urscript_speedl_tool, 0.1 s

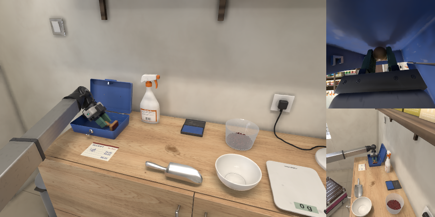R -302 518 869, 61 77 -19, 30 0 95, 29. Camera 551, 0 45 89, 100 1 0

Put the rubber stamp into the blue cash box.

speedl(in_tool([0.003, 0.006, 0.008, 0.00, 0.00, 0.00]), a=5)
rq_move(255)
